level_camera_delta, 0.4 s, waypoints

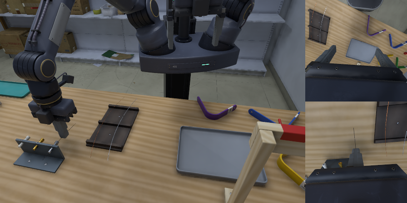R -290 431 401, -1 100 -4, 98 0 -22, 0. L 101 198 503, 0 100 0, 100 0 8, 110. Base. Camera 483, -2 62 78, 100 4 0

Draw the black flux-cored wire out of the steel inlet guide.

R509500538500500500500 L500500500 B500500500
